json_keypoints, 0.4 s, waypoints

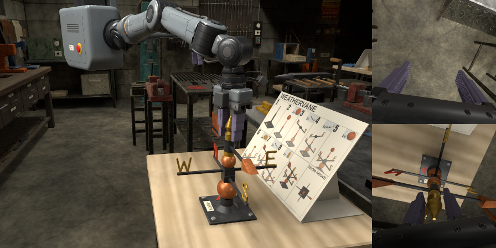R -64 -918 227, 0 0 -100, -12 -99 0, 39. L 662 -28 295, 3 -7 -100, -42 -91 5, 94. Base. Camera -629 -1384 480, 63 71 -30, 75 -66 1
{"right": {"points": [-63.8, -918.3, 346.5, -60.9, -889.0, 226.6, -67.8, -947.2, 226.5]}, "left": {"points": [658.7, -20.0, 414.3, 637.9, -79.9, 297.6, 685.8, 23.4, 291.7]}, "base": [0.0, 0.0, 0.000]}

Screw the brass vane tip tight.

{"right": {"points": [-63.8, -918.8, 346.8, -82.9, -896.7, 226.7, -44.2, -940.8, 226.8]}, "left": {"points": [658.9, -20.0, 414.7, 638.1, -80.0, 298.0, 686.0, 23.2, 292.1]}, "base": [-0.1, -0.1, 0.000]}
